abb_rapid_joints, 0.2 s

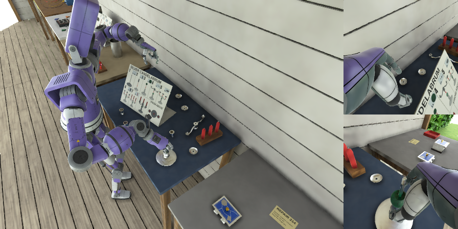R joints 26 67 -33 124 26 -67 99, 439 -285 123, 24 32 -92, 77 -63 -1, 40, tips 15 9 124, 15 84 126, 6 43 74, -10 40 66. L joints 85 91 -59 132 83 -63 57, 381 265 332, 4 -34 -94, -100 -9 -1, 37, tips 15 -11 124, 15 -82 125, 6 -44 74, -10 -40 66. Torso joints 525. Base. Camera 424 -980 1035, 5 72 -70, 100 -8 -1
T_ROB_R: MoveAbsJ [26.0,66.9,-33.1,124.3,25.7,-66.9,99.2], vmax, fine, tool0;
T_ROB_R: g_MoveTo 39.9;
T_ROB_R: Set_thumb [15.1,8.9,124.3];
T_ROB_R: Set_index [14.9,84.2,125.5];
T_ROB_R: Set_middle [6.2,43.4,74.0];
T_ROB_R: Set_ring [-9.9,40.0,65.6];
T_ROB_L: MoveAbsJ [85.4,90.8,-59.1,132.3,83.2,-63.0,56.8], vmax, fine, tool0;
T_ROB_L: g_MoveTo 36.9;
T_ROB_L: Set_thumb [15.1,-11.0,123.9];
T_ROB_L: Set_index [15.5,-82.0,125.5];
T_ROB_L: Set_middle [6.4,-43.8,74.3];
T_ROB_L: Set_ring [-10.0,-39.9,65.8];
Set_torso [525.1];
Set_base [0.0,0.0,0.0];

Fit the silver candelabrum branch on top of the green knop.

T_ROB_R: MoveAbsJ [26.9,69.8,-31.8,126.4,28.8,-67.7,99.5], vmax, fine, tool0;
T_ROB_R: Set_thumb [15.1,9.6,124.3];
T_ROB_R: Set_index [14.9,83.8,125.5];
T_ROB_R: Set_middle [5.8,44.1,73.3];
T_ROB_R: Set_ring [-9.9,40.2,65.3];
T_ROB_L: MoveAbsJ [85.5,90.9,-59.0,132.4,83.3,-63.0,56.8], vmax, fine, tool0;
T_ROB_L: Set_thumb [15.1,-11.1,123.9];
T_ROB_L: Set_index [15.5,-82.1,125.5];
T_ROB_L: Set_middle [6.4,-43.8,73.8];
T_ROB_L: Set_ring [-10.0,-40.5,65.0];
Set_base [-0.1,0.0,0.0];
